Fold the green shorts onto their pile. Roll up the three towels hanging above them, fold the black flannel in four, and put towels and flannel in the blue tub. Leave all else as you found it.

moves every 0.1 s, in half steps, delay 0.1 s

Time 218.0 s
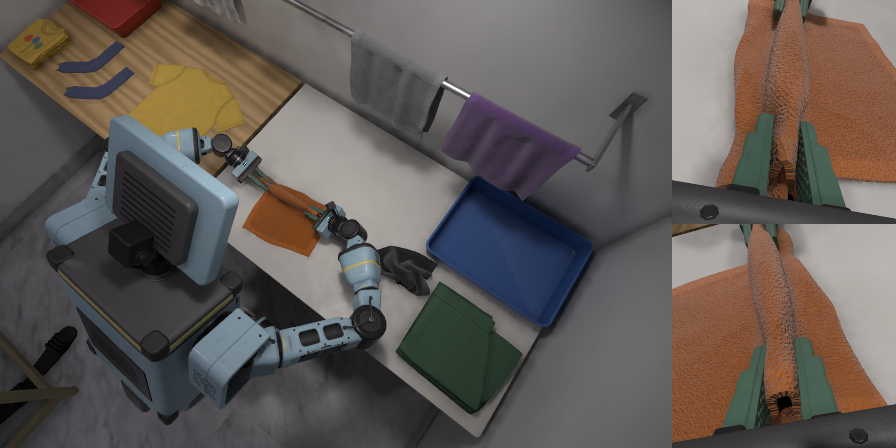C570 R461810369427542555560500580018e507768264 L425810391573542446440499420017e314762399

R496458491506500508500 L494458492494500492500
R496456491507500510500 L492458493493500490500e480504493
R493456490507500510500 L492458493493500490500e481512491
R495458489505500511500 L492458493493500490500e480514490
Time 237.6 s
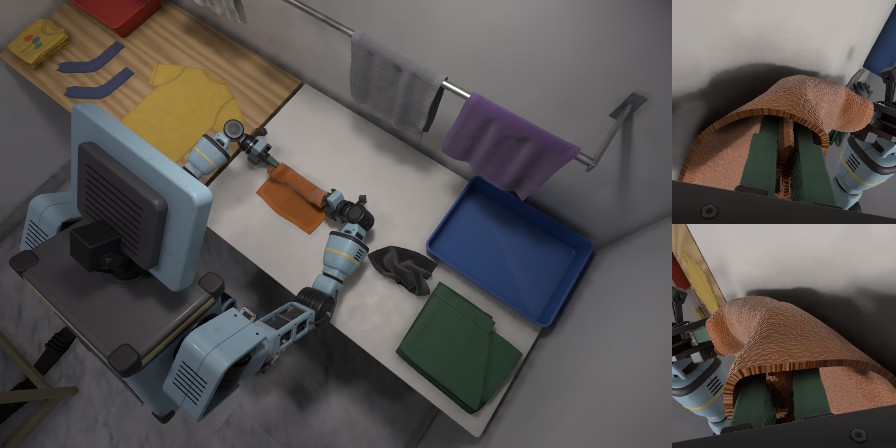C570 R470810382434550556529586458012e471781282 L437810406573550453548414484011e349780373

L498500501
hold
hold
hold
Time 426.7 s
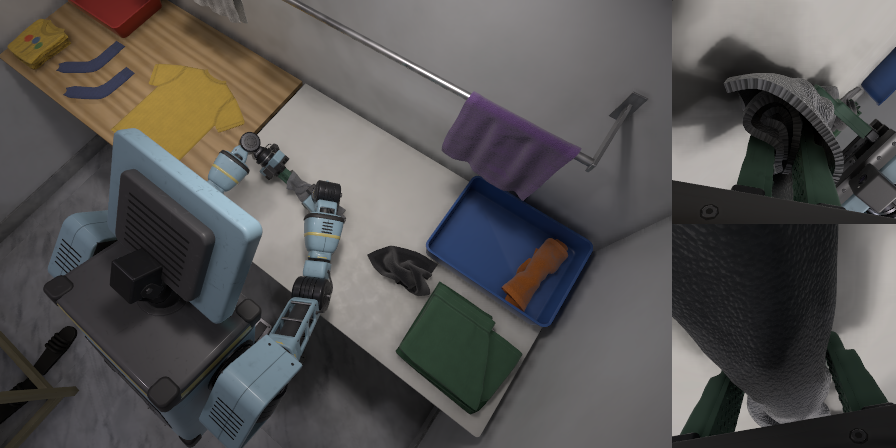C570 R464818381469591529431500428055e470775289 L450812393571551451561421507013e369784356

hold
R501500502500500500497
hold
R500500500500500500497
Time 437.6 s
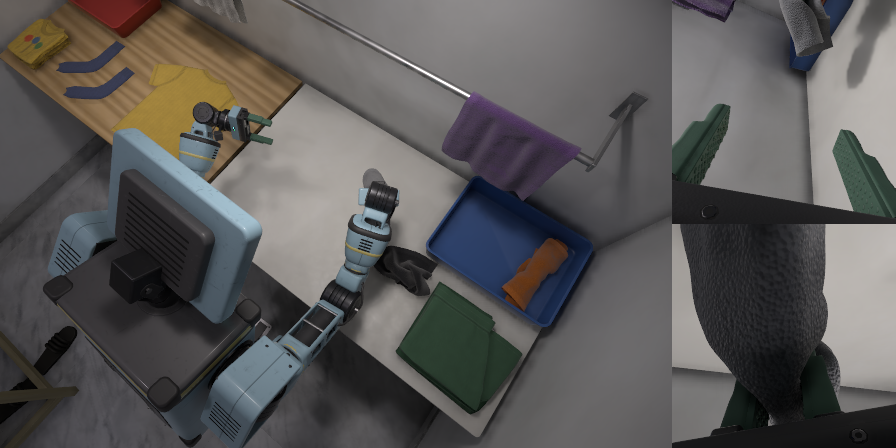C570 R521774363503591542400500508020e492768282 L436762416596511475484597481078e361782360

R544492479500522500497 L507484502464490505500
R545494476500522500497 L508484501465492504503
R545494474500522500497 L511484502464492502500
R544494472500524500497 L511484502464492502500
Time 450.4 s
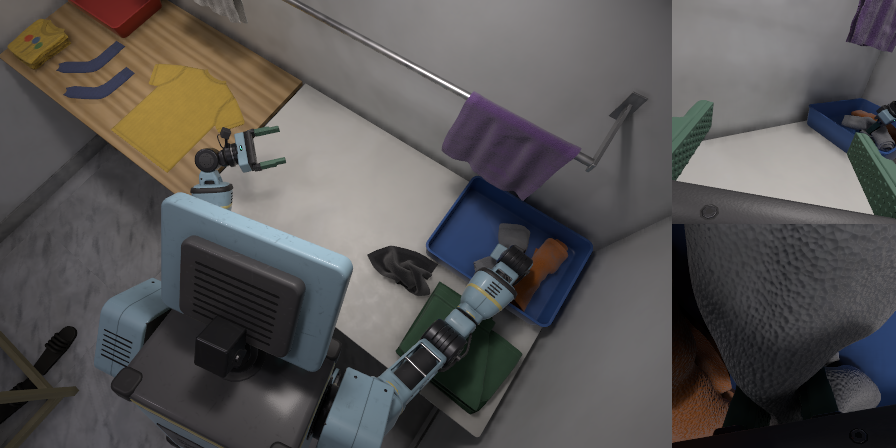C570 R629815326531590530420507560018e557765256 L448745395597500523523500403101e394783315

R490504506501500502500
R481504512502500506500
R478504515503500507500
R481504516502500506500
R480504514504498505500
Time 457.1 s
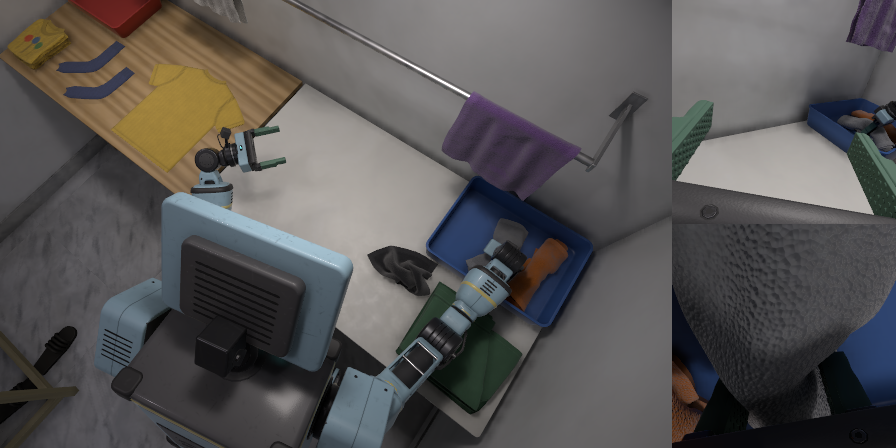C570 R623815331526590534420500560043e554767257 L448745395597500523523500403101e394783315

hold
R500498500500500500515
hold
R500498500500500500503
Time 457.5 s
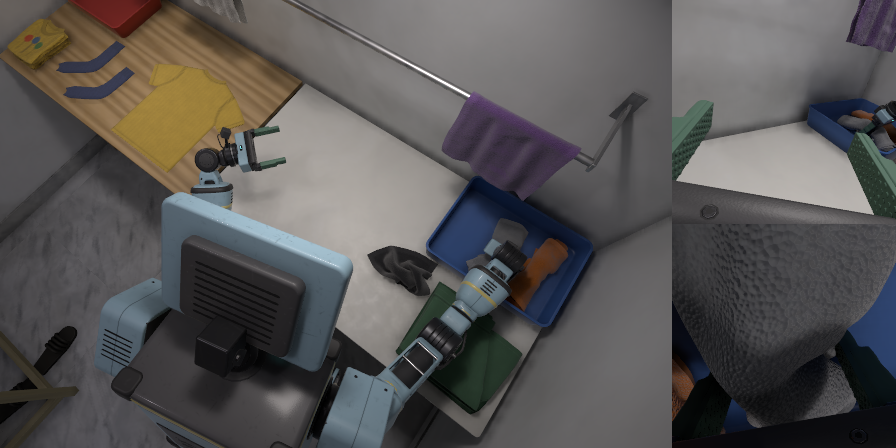C570 R623814331526590534420500560072e554767257 L448745395597500523523500403101e394783315

hold
hold
R499488496
R495472493
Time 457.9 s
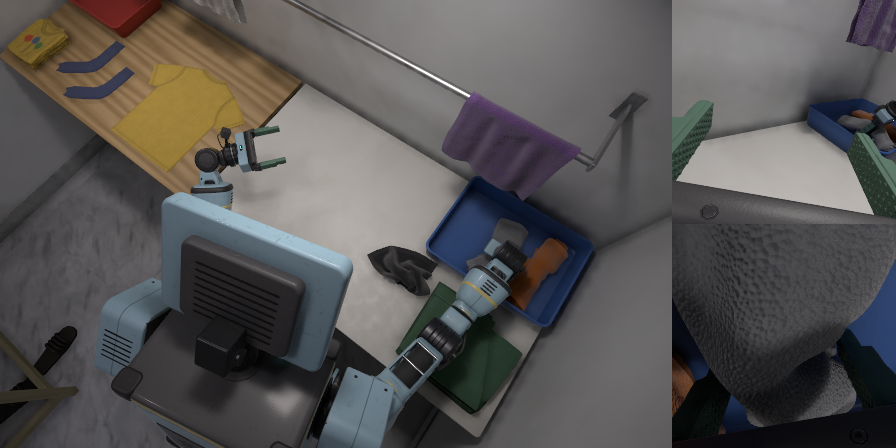C570 R623814331526591534420500560074e554767257 L448745395597500523523500403101e394783315

R494462491
R494460490
R494460490
R494460491499500503503
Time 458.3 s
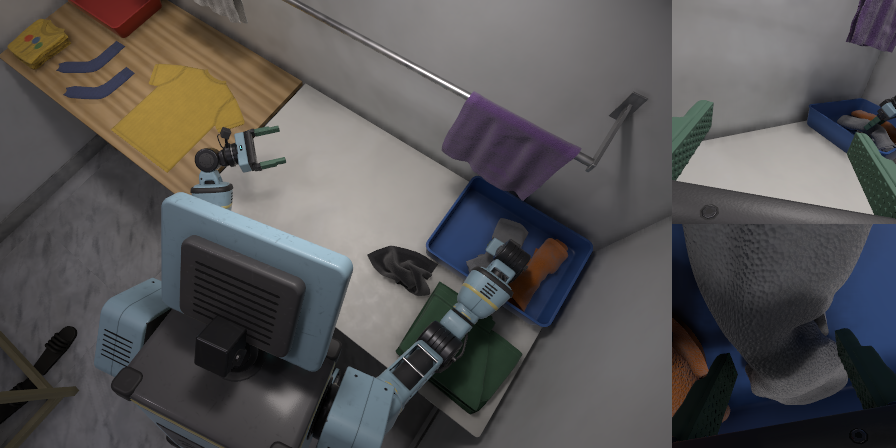C570 R621806329526590534420500560074e555769255 L448745395597500523523500403101e394783315

R494460491
R494460491500500500500
R495472493
hold
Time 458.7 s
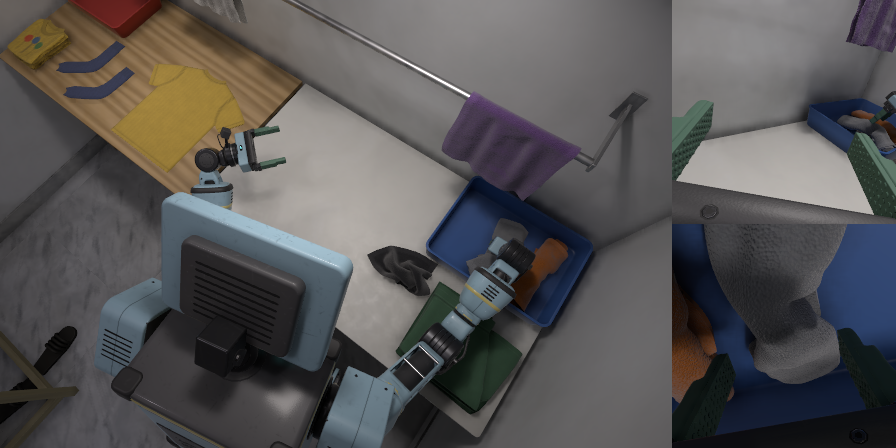C570 R620797327525591534420500560077e555769253 L448745395597500523523500403101e394783315

hold
R481470507507502502500
R463438515516504502500
R454424518520504501500
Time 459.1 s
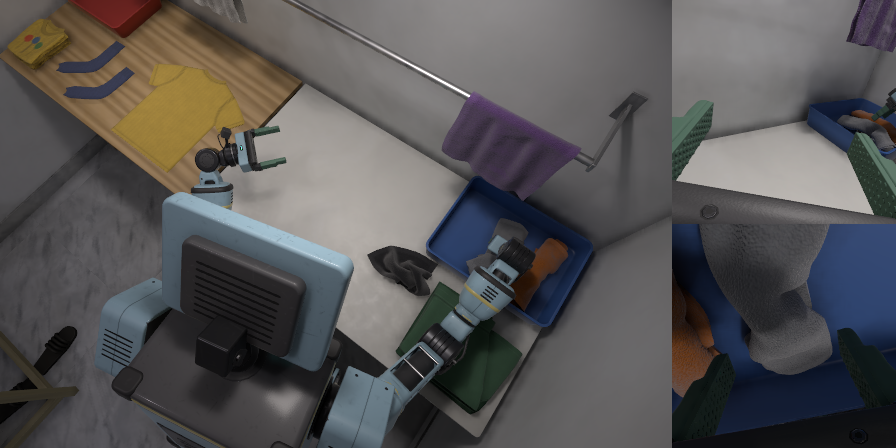C570 R617792328525589537420497561077e555769253 L448746395597500523523500403101e394783315

R454428520520504501503
R456428520519504503500
R456430520517506506500
R451446524521514520500
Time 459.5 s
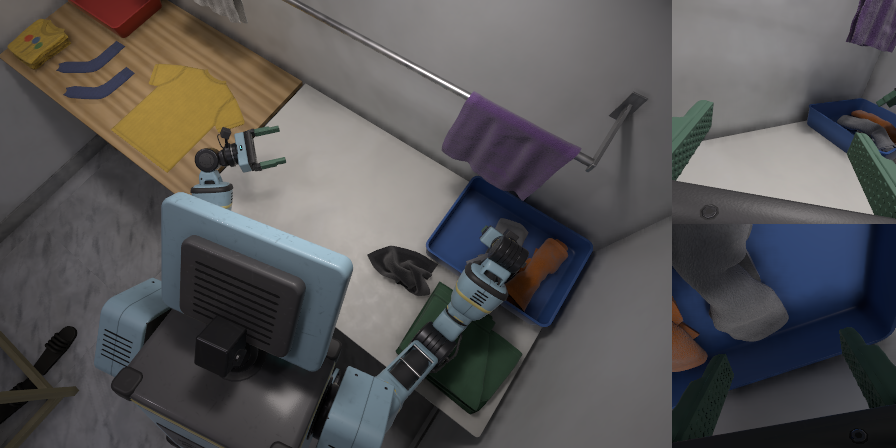C570 R607776332525584549423487562080e551772255 L448745395597500523523500403101e394783315

R446466528523520536504
R445478530524524544500
R447478530524524544500
R447476530524524544500
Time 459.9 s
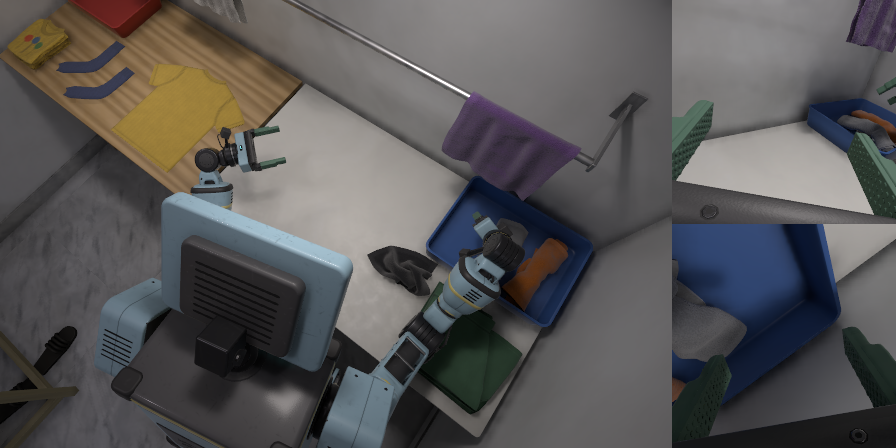C570 R596769338513579560440458568084e545772261 L448746395597500523523500403101e394783315

R447474530524524544504
R447474530524524544500
R448474531523524542500
R450474531523524542500e438498533
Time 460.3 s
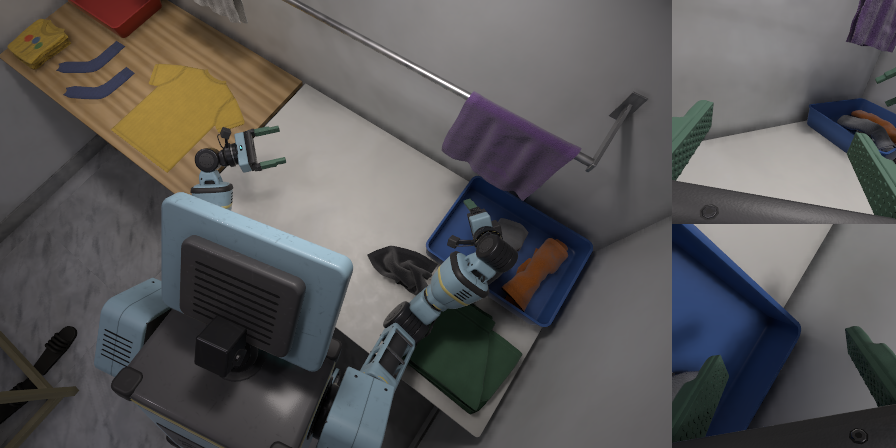C570 R585763345500568573471430565088e535773268 L448745395597500523523500403101e394783315

R449474529522522545503
R452480525512516547500
R455486522503508551500
R455488522501504551500
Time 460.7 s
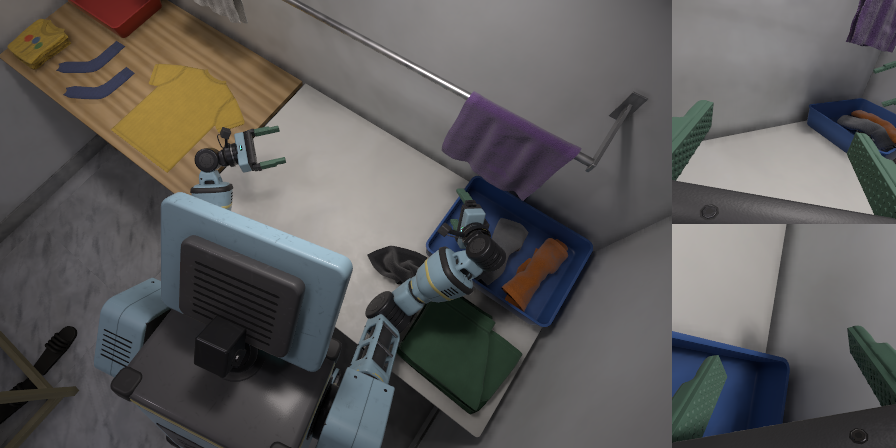C570 R574758351490556582506418557091e523772275 L448745395597500523523500403101e394783315

R454490520499504552500
R454488520499504552500e486486514
R456484520501504551504e497498503
R458488519499504552500e499506498
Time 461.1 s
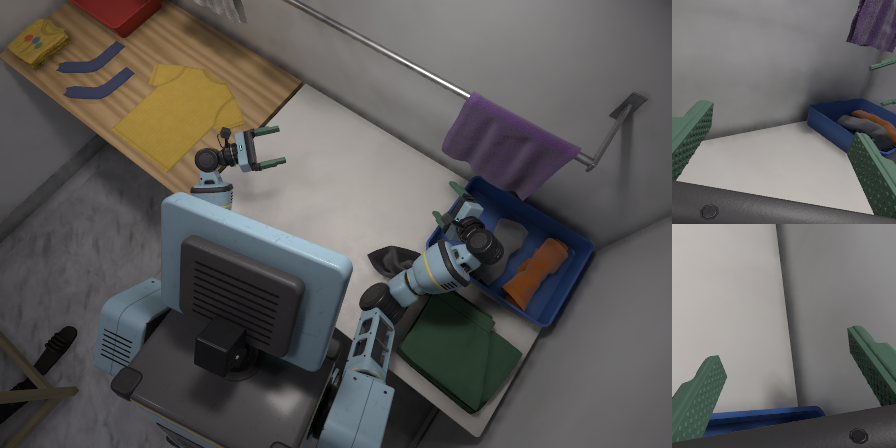C570 R564755355471548583539427556092e519767280 L448745395597500523523500403101e394783315

R458486519499504552500e498508494
R457484521501504551500e495510493
R459484521501504551500e491512493
R459486521499504552500e489514494
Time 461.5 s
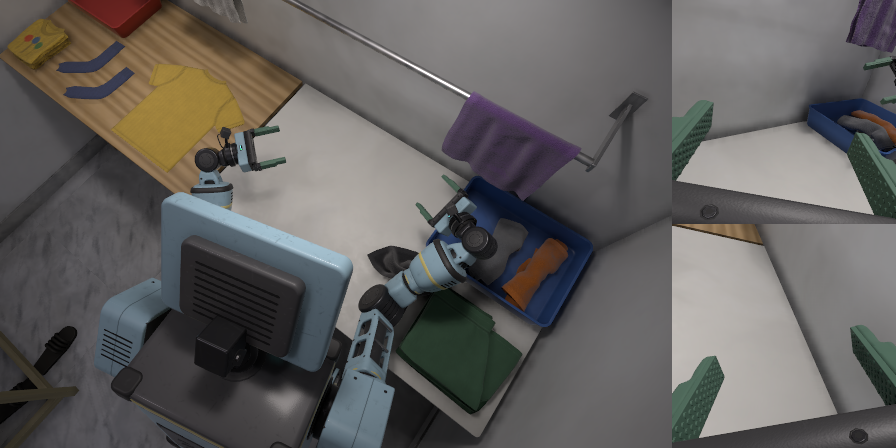C570 R555752360458534584565447554095e518768279 L448745395597500523523500403101e394783315

R459484521500504554504e486516491
R461484520502504553500e485518489
R462482519501504551504e482518488
R462484519501504551500e478520487
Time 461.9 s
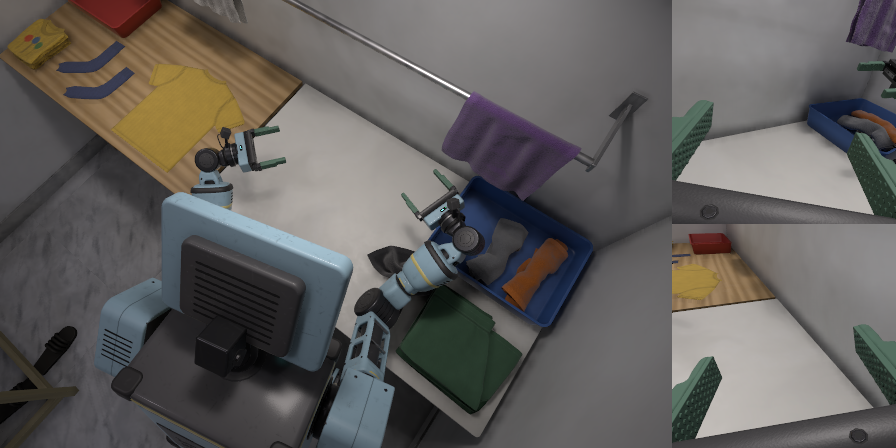C570 R546749364450515586582476552100e515772277 L448745395597500523523500403101e394783315

R464484518500504549500e478518487
R478492511499502530500e486512491
hold
R500500500
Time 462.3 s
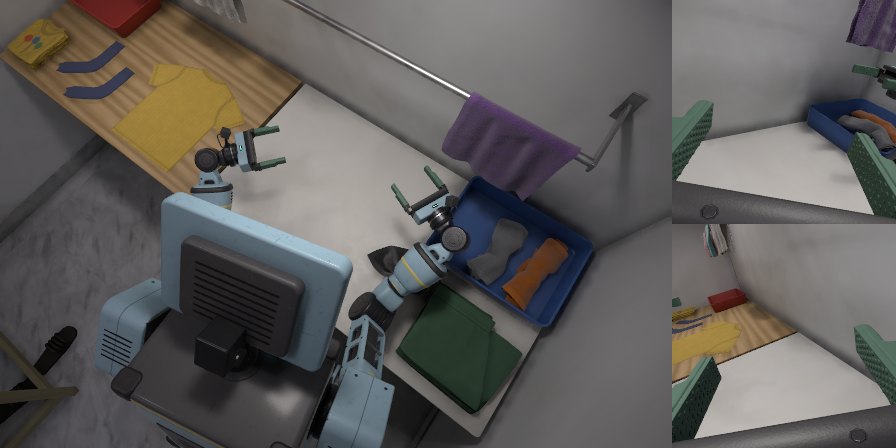C570 R540746368450500587587500550100e511775275 L448745395597500523523500403101e394783315

hold
hold
hold
B500498498
B499493491
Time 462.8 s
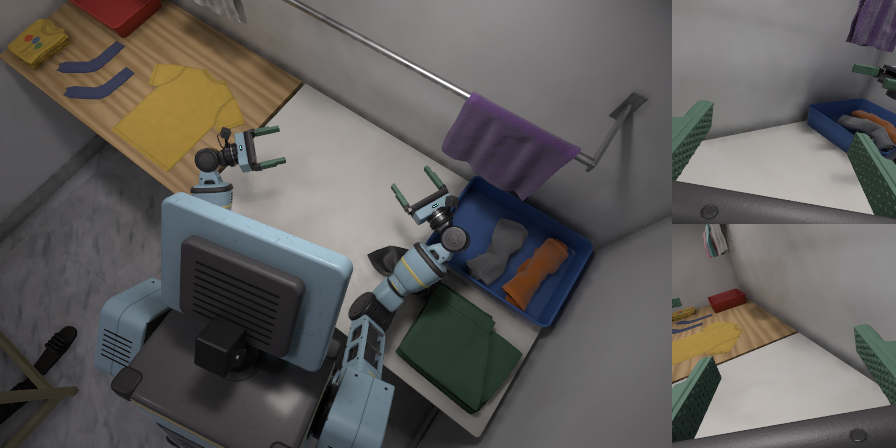C570 R540746368450500586586500550100e511775275 L448746395597500523523500403101e394783315

B498486481
B496478471
R506500498501500502500 B495472464
B495469460
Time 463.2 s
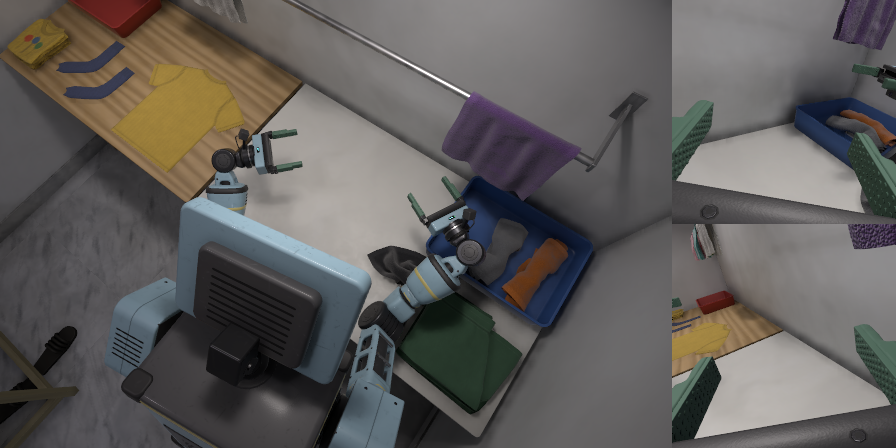C570 R555746357456501590590500544100e518775268 L465746390599500516516500401101e404783314

R502500499 B495468458
B495469459
B495471462
B496476468
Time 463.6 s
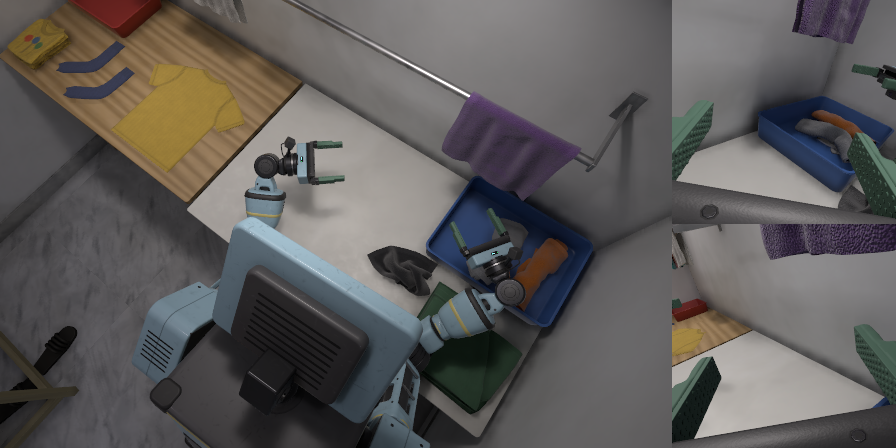C570 R586746331468500595595500532100e538775246 L501745376600500503503500400101e432783309

B497482477
B498490486
hold
hold
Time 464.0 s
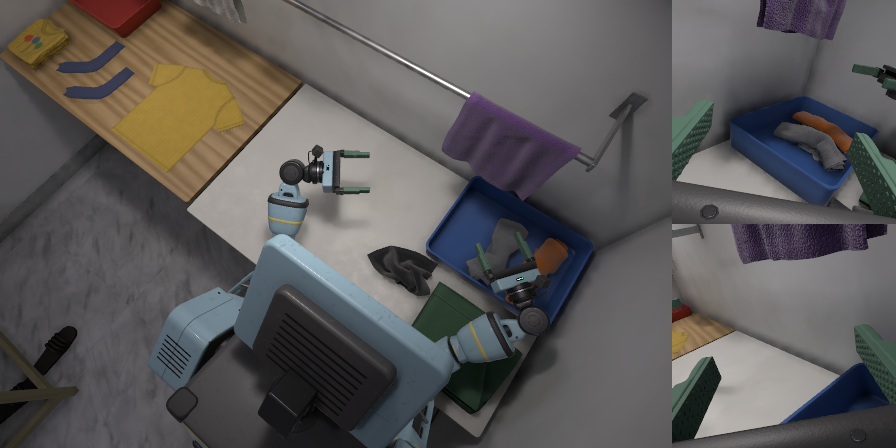C570 R595746321473500596596500527100e543775239 L512745370600500498498500400101e440783306

R497500502
hold
hold
hold
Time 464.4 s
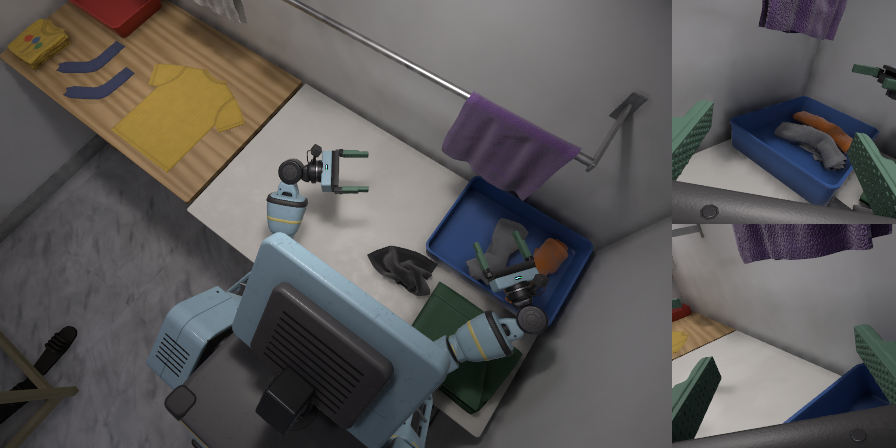C570 R594746321473500596596500527100e543775239 L511745371600500498498500400101e439783306

hold
R504492509 L523494501
R509486516500498500500 L549486499
R513482518 L562480500
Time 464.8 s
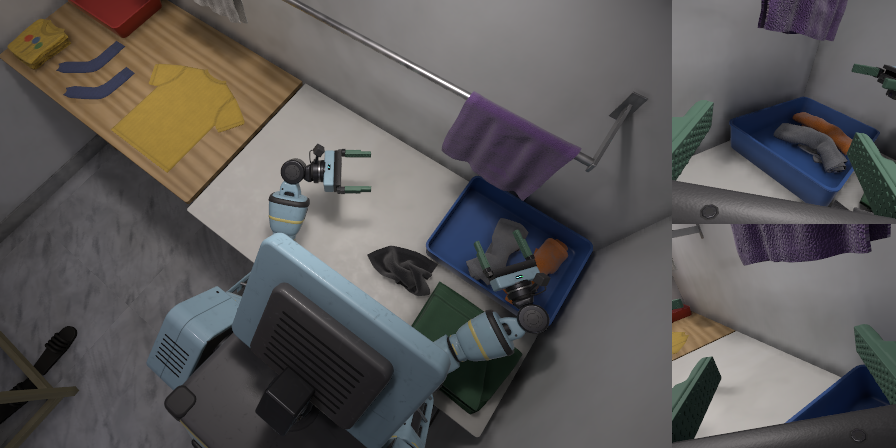C570 R595745323472500596596500528100e545773240 L516744371600500498498500400101e442781307

R513484518 L560484501
R510484517500498500500 L557482501
R509482519 L557484501
R511482519 L557482501500500500500
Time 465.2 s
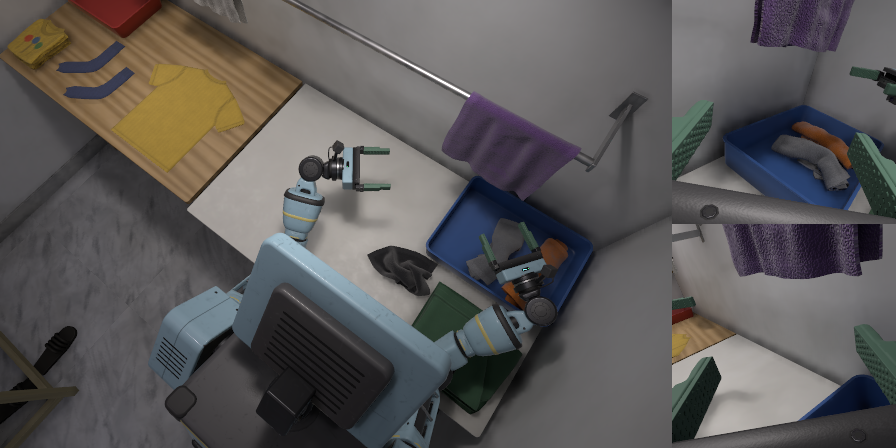C570 R597742326471500596596500529100e548770241 L528741371600500498498500400101e448778308

R511484519 L559482499
R512484516500498500500 L557482501
R510482517 L557484501
R511482519 L557484501
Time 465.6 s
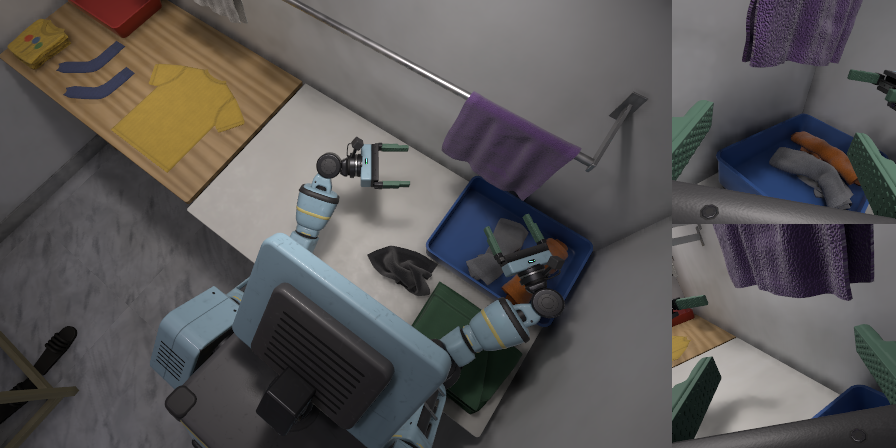C570 R600737331470500595595500530100e553764243 L542736370600500497497500400101e456771310

R511484519499498498500 L559482499
R513484518 L557482501
R512484516 L553484501500500500500
R505490511 L534492500
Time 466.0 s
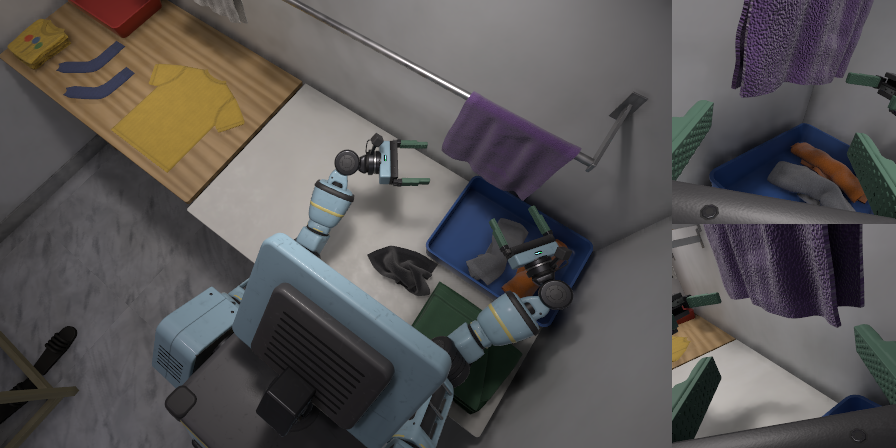C570 R603734334469500595595500531100e556760244 L553733370600500497497500400101e461765311

hold
hold
hold
hold
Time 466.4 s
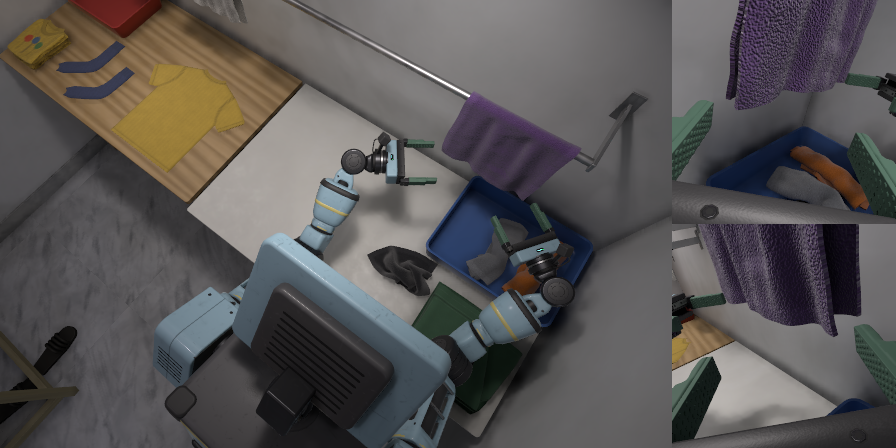C570 R603733335469500595595500531100e557758245 L556733370600500497497500400101e463763311

hold
hold
L498500501
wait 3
R499498506 L506500501
R498496511 L512498499
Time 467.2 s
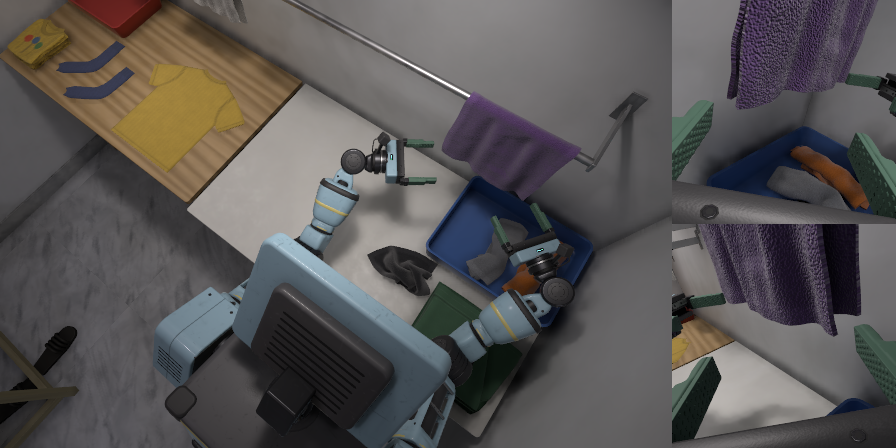C570 R603733335469500595595500531100e557759245 L555733370600500497497500400101e463763311

R497496512 L515498497
R497498512 L512500496
R497496512 L512500496
R497494512 L512500496
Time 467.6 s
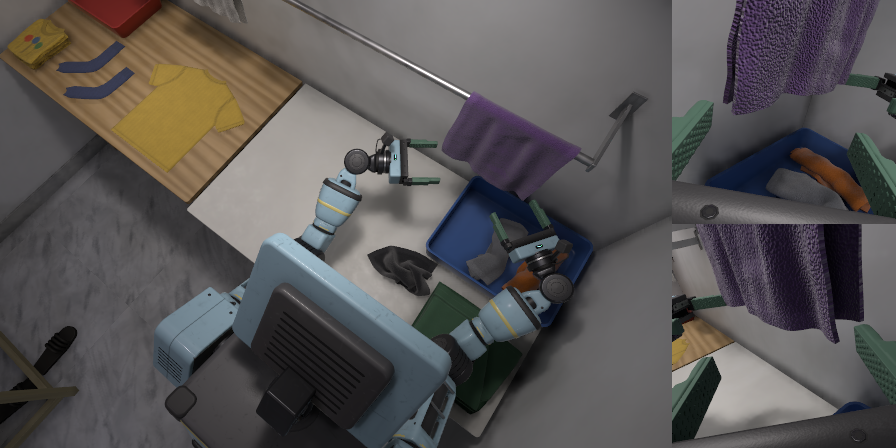C570 R602733337469500595595500531100e557757245 L558732370600500497497500400101e465761311

R497496512 L513500498
R495500514 L513500498
R495500514 L512498499
R492498513 L512498499
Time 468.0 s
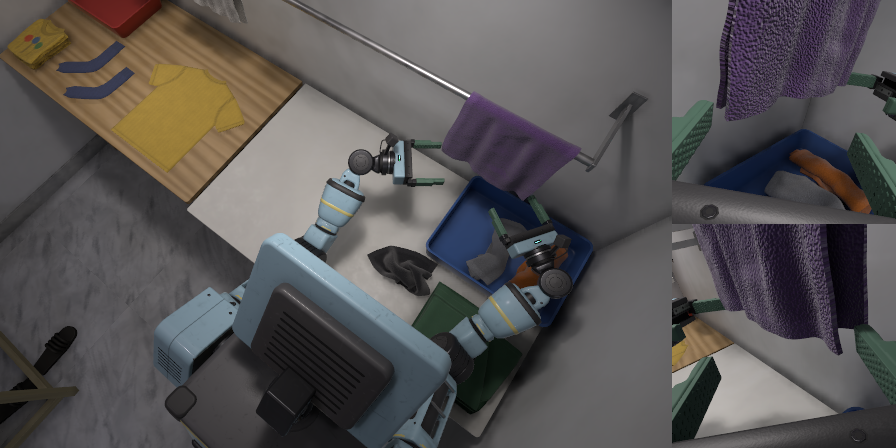C570 R602732340469500595595500531100e557755247 L561732369600500497497500400101e466760311

R492498513 L514498499
R492498513 L516498498
R492498513 L517496500
R491498511 L517496500
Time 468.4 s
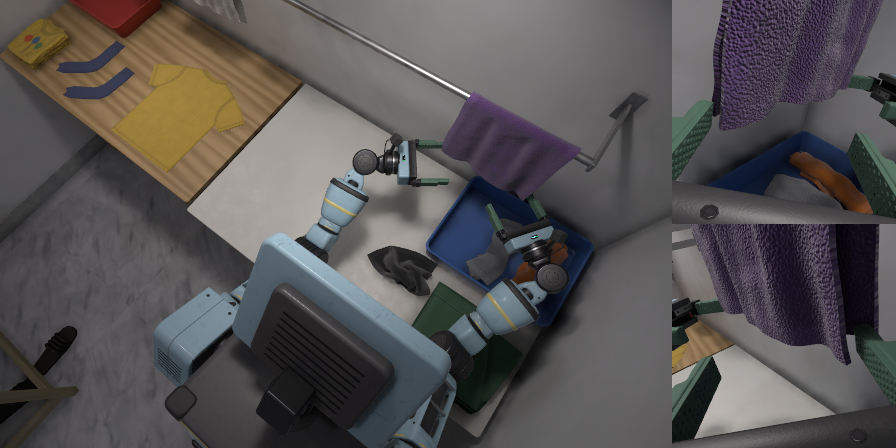C570 R600732343469500595595500531100e557754247 L564732369600500497497500400101e467758311

R494500509
L503500500
hold
L500500500
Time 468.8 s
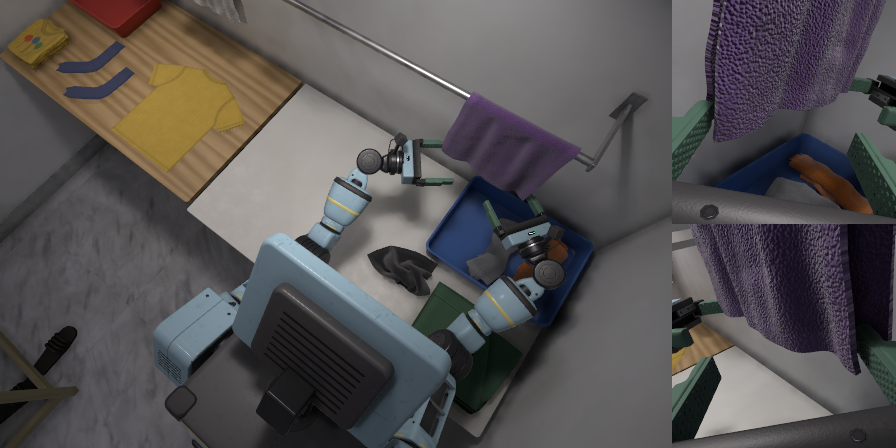C570 R599732345469500595595500531100e556753248 L566731369600500497497500400101e469756311

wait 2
R500500500500496500500 L494500495500508500500
R498500501500494500500 L489500488500514500500
R498500501500494500500 L485498489500516500500
R497500502500494500500 L486498488500516500500
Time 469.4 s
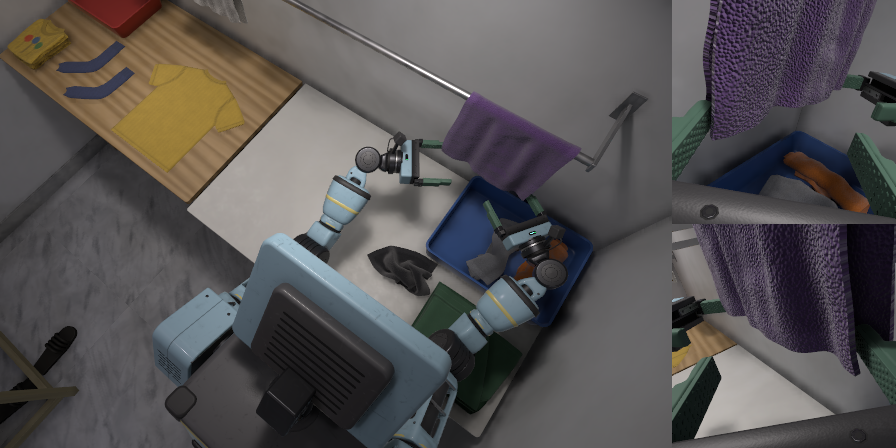C570 R599732345467500594594500533100e557752248 L565731368600500492492500400101e468756312

R497498502500494500500 L485498489500514500500
R497500502500492500500 L486500488500514500500
R494502505500490500500 L496500491500512500500
R492500506500488500500 L507498493
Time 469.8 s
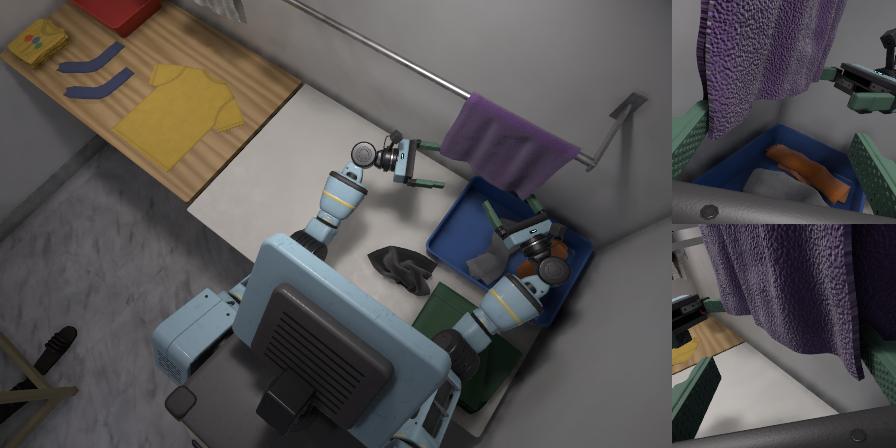C570 R598732346461500592592500539100e560748248 L561731365598500480480500402101e467753315

R492500506500492500500 L513498501
R495498504500496500500 L515500507
R495500504500496500500 L513498511500498500500
R497500502500496500500 L514498512500496500500
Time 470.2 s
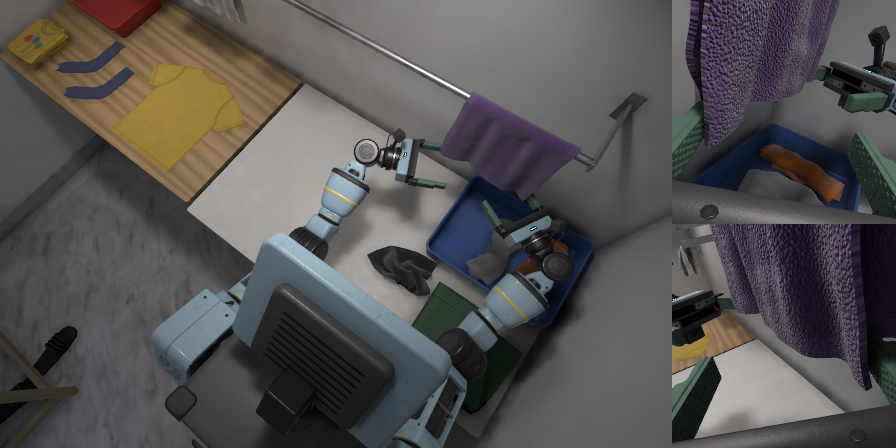C570 R597732347457500590590500543100e562746248 L564731365598500479479500402101e468750316

R497500502500496500500 L514500512500496500500
L513500511
L507500507500498500500
hold
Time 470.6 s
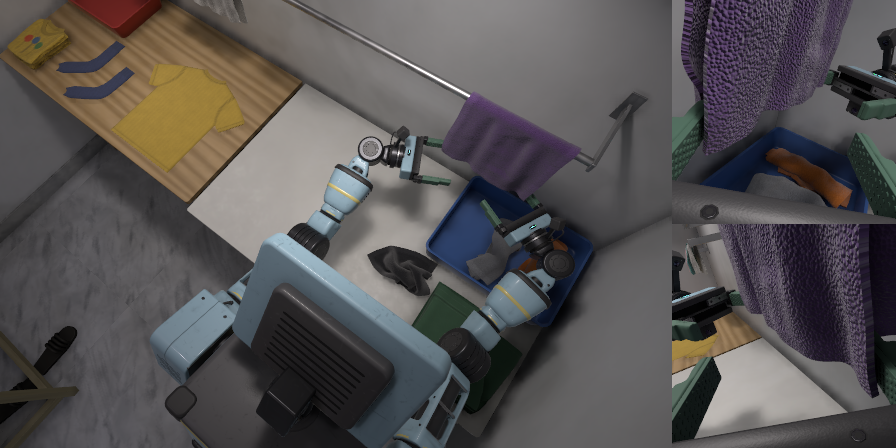C570 R596731347454500589589500546100e563743248 L567731368598500481481500402101e469746317

hold
hold
hold
hold
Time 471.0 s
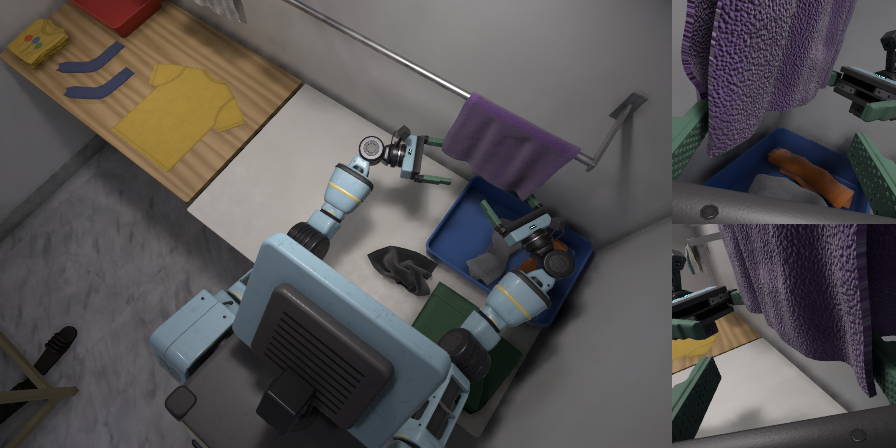C570 R596732347455500589589500545100e563743248 L567730368598500481481500402101e469746317

R498500501
hold
hold
hold
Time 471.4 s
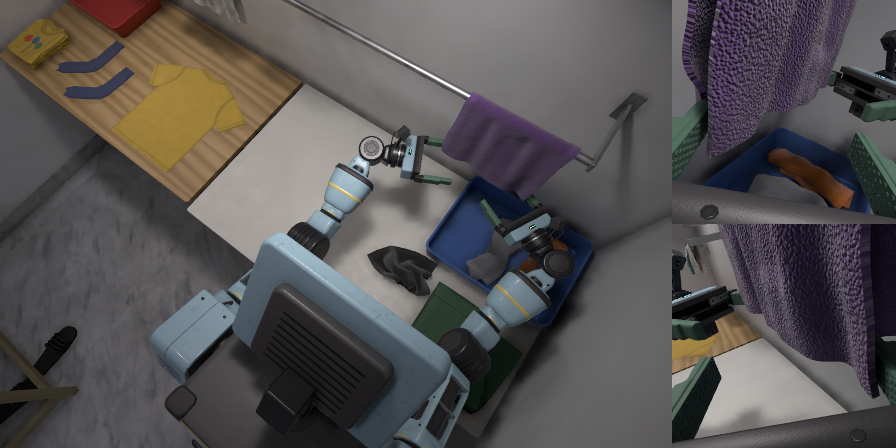C570 R596732347455500589589500545100e563743248 L567731368598500481481500402101e469746317

hold
hold
hold
hold
L509500496
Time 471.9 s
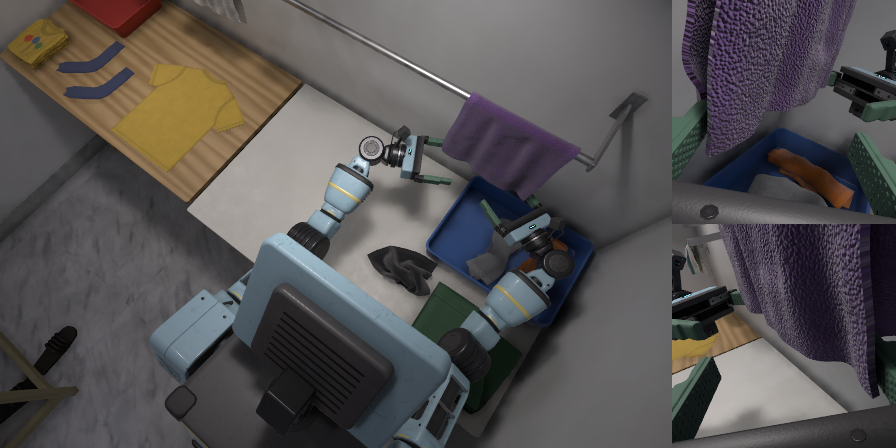C570 R596732347455500589589500545100e563743248 L567731368598500481481500402101e469746317

R499500498500498500495 L517500490500500500495
R497500490 L508498487500502500500
R494498482500496500492 L492498486500504500495
R489498478500494500500 L482498486500506500495
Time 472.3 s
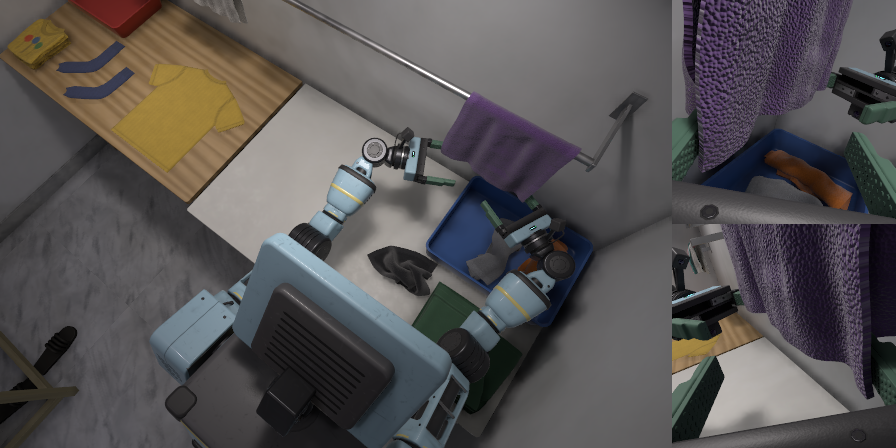C570 R596732346454500589589500546090e563744248 L569730366598500480480500402095e470745316

R488494479500492500495 L481496484500506500500
R489498478500492500500 L483498483500506500495
R491496477500494500483 L484498485500506500500
R492494479500496500500 L483496487500506500495
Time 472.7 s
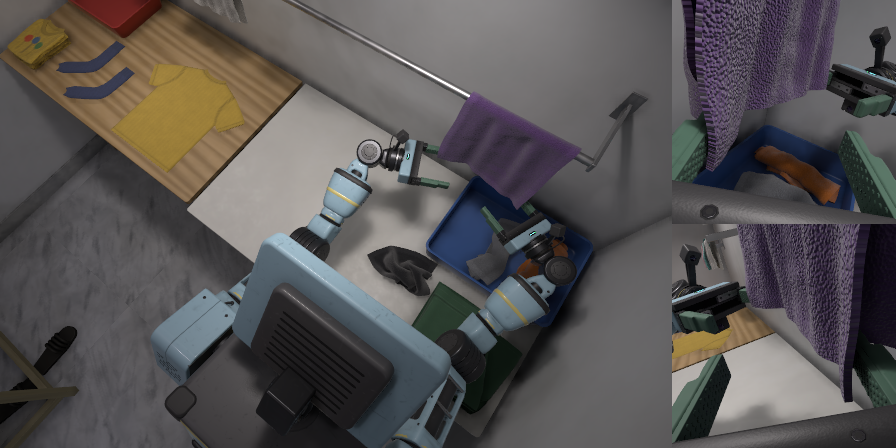C570 R593731341449501586586500551078e562747247 L565730362597500476476500403086e469750315

R494492482500496500480 L485492489
R495492484 L485490489500502500495
R497492482 L486492491500502500500
R497496490 L491496494500502500495
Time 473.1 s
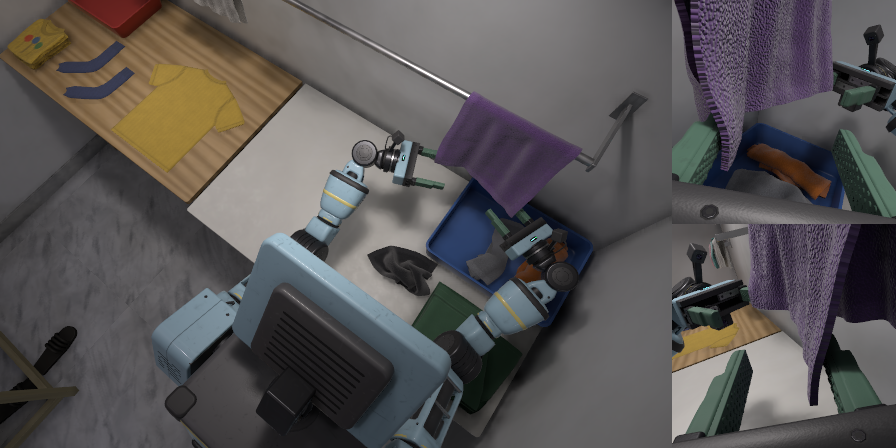C570 R592729337447501585585500553050e560750247 L561728360597500474474500403076e467753314

hold
L500500500500500500495
hold
L500500500500500500495
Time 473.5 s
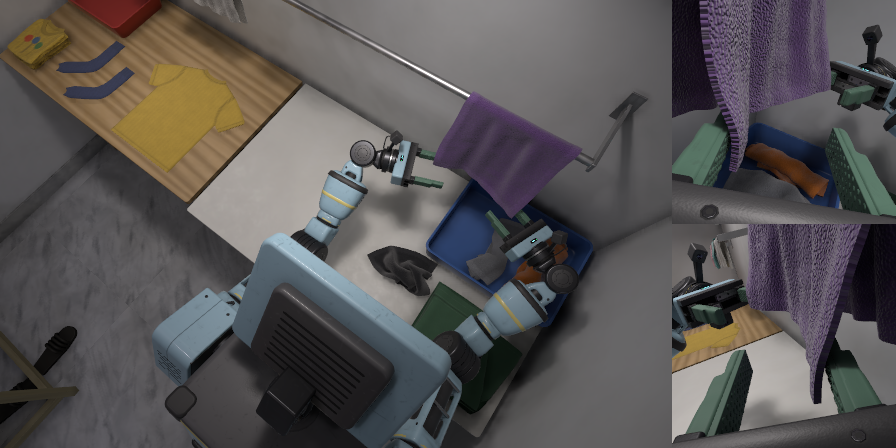C570 R592729336447501585585500553050e560751247 L560728360596500473473500404066e467754314

hold
L500500500500500500495
hold
L500500500500500500495
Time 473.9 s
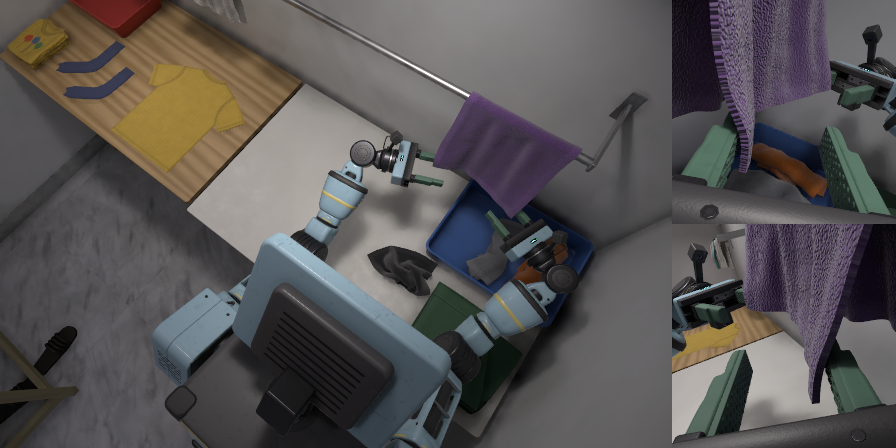C570 R592729336447501585585500553050e560751247 L560728360596500473473500404056e467754314

hold
hold
hold
hold
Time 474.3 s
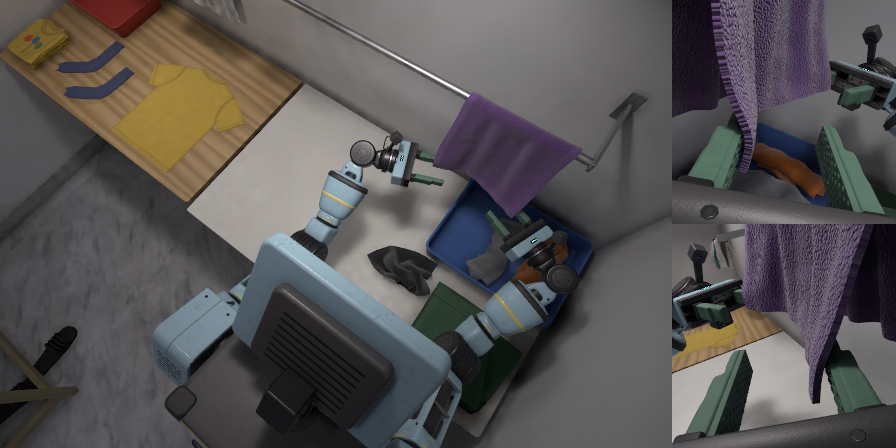C570 R592729336447501585585500553050e560751247 L560728360596500473473500404051e467754314

hold
hold
hold
hold
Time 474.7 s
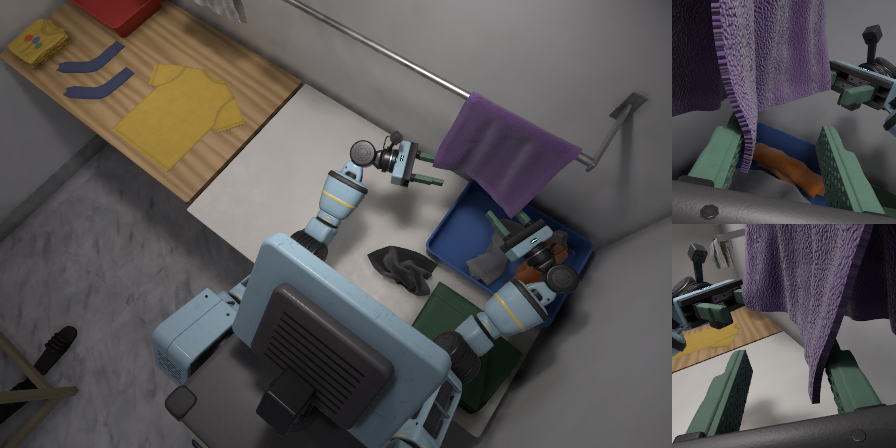C570 R592729336447501585585500553050e560751247 L560728360596500473473500404051e467754314

hold
hold
hold
hold
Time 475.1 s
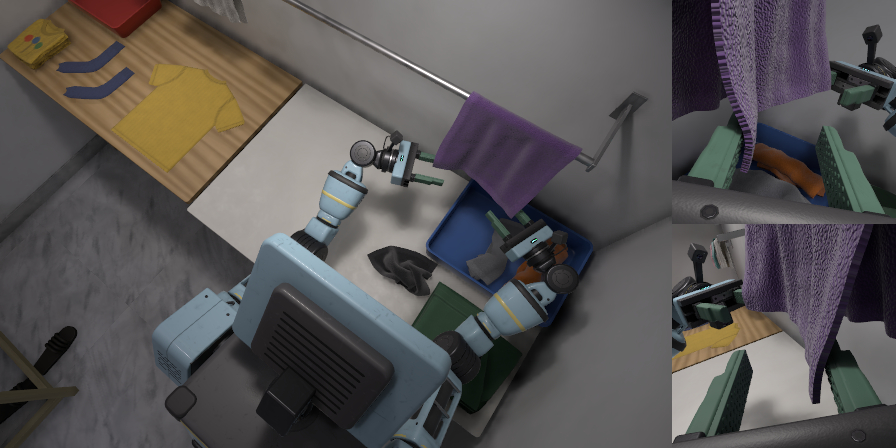C570 R592729336447501585585500553050e560751247 L560728360596500473473500404051e467754314

hold
hold
hold
hold
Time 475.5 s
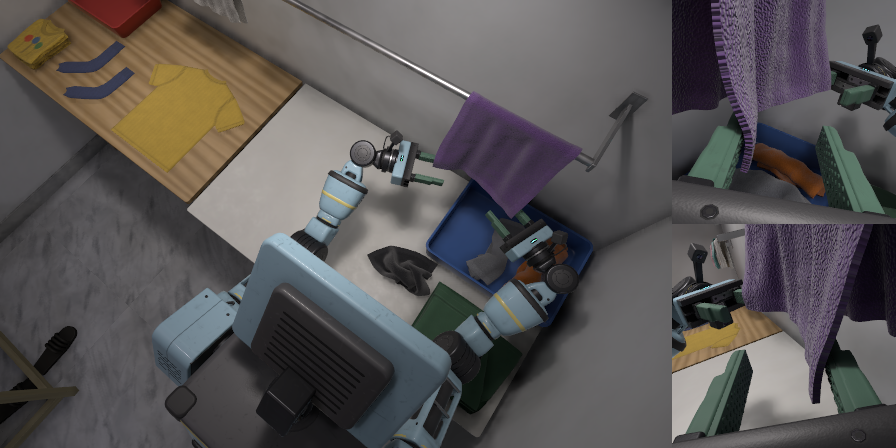C570 R592729336447501585585500553050e560751247 L560728360596500473473500404051e467754314

hold
hold
hold
hold
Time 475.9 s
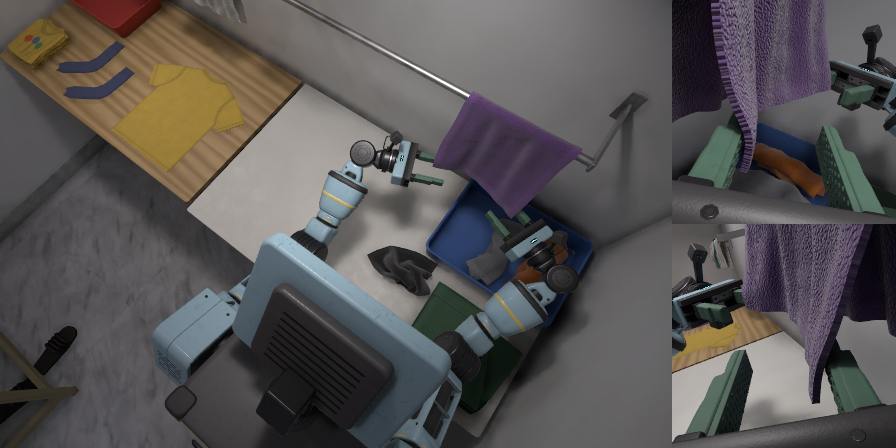C570 R592729336447501585585500553050e560751247 L560728360596500473473500404051e467754314

hold
hold
hold
hold
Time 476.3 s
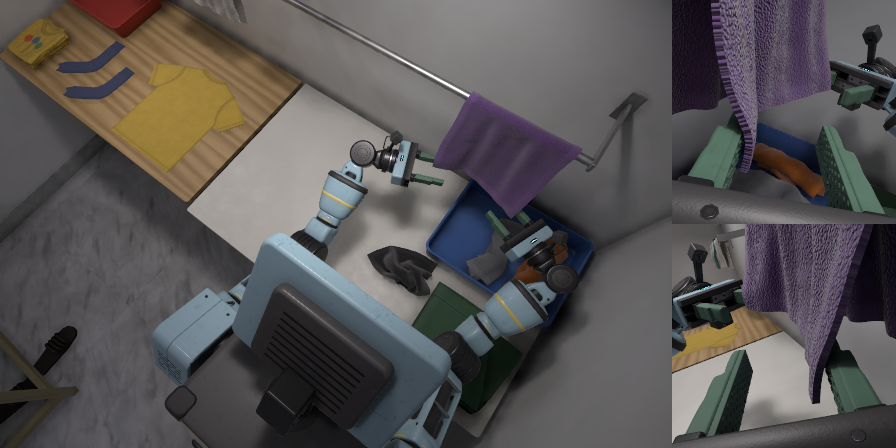C570 R592729336447501585585500553050e560751247 L560728360596500473473500404051e467754314

hold
hold
hold
hold
